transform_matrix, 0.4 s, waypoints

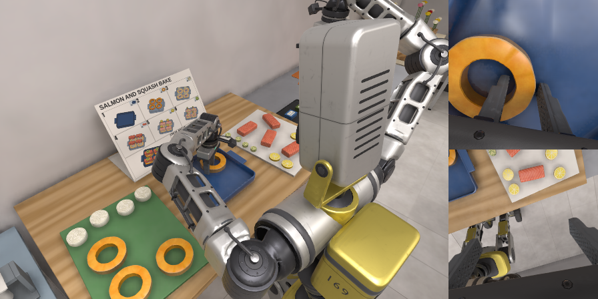R 325 -325 424, 0 0 -100, 0 -100 0, 110. L 505 -31 21, 0 0 -100, -50 87 0, 36. Base. Camera -89 412 755, 57 -50 -65, -64 -77 3
right matrix: 1.000 0.000 0.000 0.325 0.000 -1.000 0.000 -0.325 0.000 0.000 -1.000 0.424; gripper: 0.110
left matrix: -0.865 -0.502 -0.001 0.505 -0.502 0.865 0.005 -0.031 -0.001 0.005 -1.000 0.021; gripper: 0.036
base: 0.000 0.000 0.000

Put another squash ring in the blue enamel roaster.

left matrix: -0.868 -0.497 0.000 0.501 -0.497 0.868 -0.003 -0.024 0.001 -0.003 -1.000 0.049
